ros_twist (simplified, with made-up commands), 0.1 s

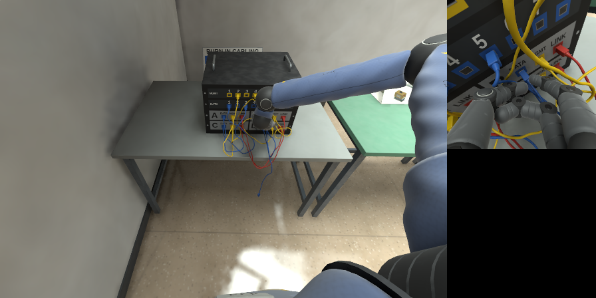R 876 -421 932, 69 -39 -61, -67 -65 -35, 0, tips 0 1 168, 15 23 177, -15 -24 119. Base. Head -14 46. Camera 134 -26 1569, 67 -16 -73, -24 -97 0

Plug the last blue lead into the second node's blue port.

twist: {linear: {x: 0.000, y: 0.000, z: 0.000}, angular: {x: 0.00, y: 0.00, z: 0.00}}
gripper: {position: 0.000}
thumb: {thumb_x: 0.000, thumb_y: 0.000, thumb_z: 0.000}
index: {index_x: 0.000, index_y: 0.000, index_z: 0.000}
middle: {middle_x: 0.000, middle_y: 0.000, middle_z: 0.000}
cmd_vel: {linear: {x: 0.000, y: 0.000}, angular: {z: 0.00}}
head: {pan: 0.00, tilt: 0.00}
